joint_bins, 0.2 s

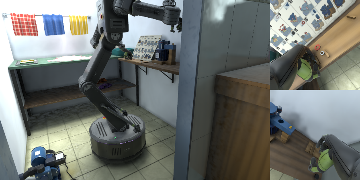R joints 63 50 -54 122 52 -89 52, 473 -183 1036, 0 0 -100, 99 13 0, 23, tips 17 21 106, 17 73 107, 6 44 74, -10 40 66, -21 39 60. L joints -26 32 32 100 51 -56 -20, 315 501 763, 0 0 -100, -100 -6 0, 6, tips 18 -31 106, 18 -63 107, 6 -43 74, -10 -41 66, -21 -39 60. Torso joints 457. Base. Camera -329 -1296 1027, 35 88 -32, 93 -38 -3

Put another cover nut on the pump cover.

128 128 128 128 128 128 128 63 128 128 128 128 128 128 128 128 128 128 128 128 128 128 128 128 128 128 128 128 128 128 9 128 127 128 128 130 128 128 128 128 128 128 128 128 128 128 128 128 128 128
